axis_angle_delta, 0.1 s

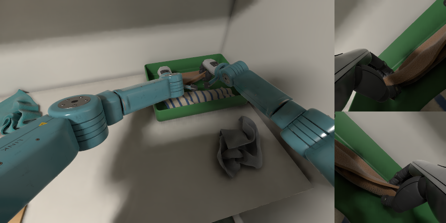R 757 -168 32, 35 9 -93, 90 24 36, 6, tips 16 40 123, 21 61 125, 4 61 125. L 709 12 31, 35 9 -93, -90 -24 -36, 9, tips 17 -35 124, 22 -59 126, 4 -58 125. Base. Head 0 52. Camera 166 0 520, 62 0 -78, 0 -100 0

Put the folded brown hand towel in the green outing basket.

right position: 0.0 0.0 0.0; rotation: 0.00 1.00 -0.01 0.5; gripper: 0.0; thumb: 0.0 0.1 -0.1; index: 0.0 -0.4 -0.2; middle: 0.0 -0.1 -0.1
left position: 0.0 0.0 0.0; rotation: 0.00 1.00 0.00 0.5; gripper: 0.0; thumb: -0.1 -0.5 -0.1; index: -0.1 0.3 -0.2; middle: 0.0 -0.1 0.0
base: 0.0 0.0 0.0
